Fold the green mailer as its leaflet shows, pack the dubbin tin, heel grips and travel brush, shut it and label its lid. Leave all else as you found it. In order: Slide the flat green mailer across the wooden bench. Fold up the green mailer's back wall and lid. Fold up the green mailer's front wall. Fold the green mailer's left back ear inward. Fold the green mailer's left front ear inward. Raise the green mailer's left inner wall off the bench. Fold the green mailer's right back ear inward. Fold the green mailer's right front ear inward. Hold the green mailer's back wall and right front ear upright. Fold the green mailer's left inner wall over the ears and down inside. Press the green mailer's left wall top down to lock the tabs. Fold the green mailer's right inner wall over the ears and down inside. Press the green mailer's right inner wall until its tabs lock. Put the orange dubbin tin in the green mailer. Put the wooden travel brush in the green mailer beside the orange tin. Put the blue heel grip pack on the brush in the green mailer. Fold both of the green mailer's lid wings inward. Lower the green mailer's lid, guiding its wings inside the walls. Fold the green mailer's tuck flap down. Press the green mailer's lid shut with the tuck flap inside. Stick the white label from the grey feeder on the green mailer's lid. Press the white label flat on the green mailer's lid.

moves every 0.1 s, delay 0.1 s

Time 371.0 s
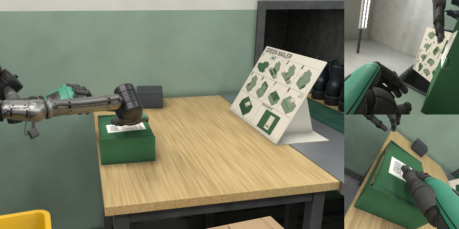C517 R469604507498598521495479598028t555604574i527642599m505653602r482645597l460624584e406552429 L432588555560545566432573512015t515468624i521438626m504438625r488437622l473435609e347581602

R500515498
R500514498
R500515498i500501498r500499501
R500514498r500499502
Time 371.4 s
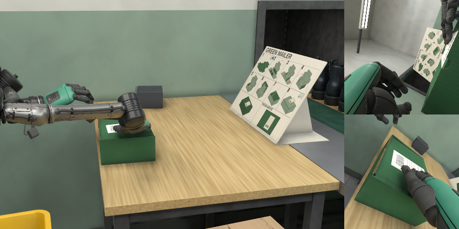C517 R470609507499597523495477597030t555604574i527644597m505656599r482646596l460624584e406554430 L432588555560545566432573512015t515468624i521438626m504438625r488437622l473435609e347581602

R499512498i499499500m499497504r500499502
R499506499i499496503m499496505
R499497500i499496504m499495506r500496505
R499494501i500496504m499494507
